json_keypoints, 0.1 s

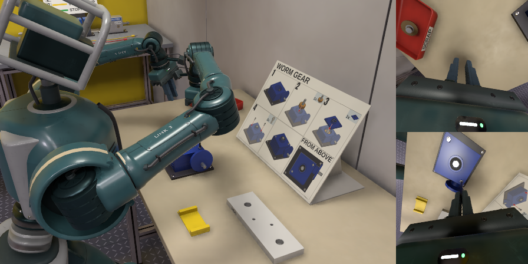R 426 119 155, 0 0 -100, 74 67 0, 4. L 436 412 130, 29 0 -96, -78 -58 -24, 17. Base. Camera 29 -831 666, 33 82 -47, 92 -38 -2
{"right": {"points": [425.1, 119.4, 275.2, 416.5, 110.7, 155.2, 434.6, 126.9, 155.2]}, "left": {"points": [401.5, 411.3, 245.1, 421.8, 401.1, 125.8, 450.3, 422.4, 134.5]}, "base": [0.0, 0.0, 0.000]}

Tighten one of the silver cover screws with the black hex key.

{"right": {"points": [425.8, 118.8, 271.2, 418.7, 111.3, 151.2, 433.9, 125.1, 151.2]}, "left": {"points": [401.4, 411.3, 245.1, 421.7, 401.1, 125.8, 450.3, 422.4, 134.5]}}
